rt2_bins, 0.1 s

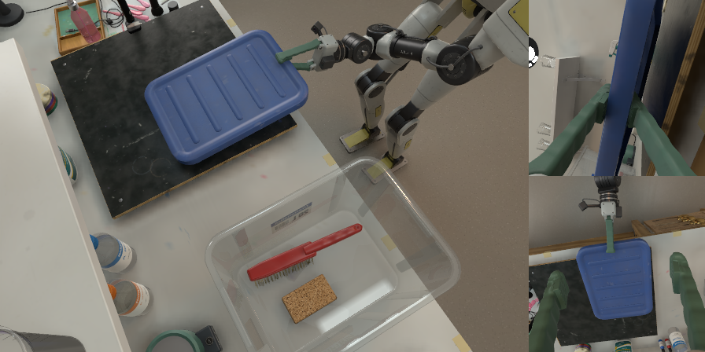R 432 -47 442, 0 0 -100, 0 100 0, 124. L 519 -85 67, 97 -13 21, 20 -2 -98, 7. Camera 868 507 839, -17 -37 -91, -87 49 -4

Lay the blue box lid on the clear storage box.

0 128 128 128 128 128 128 0 129 137 139 128 128 128 255
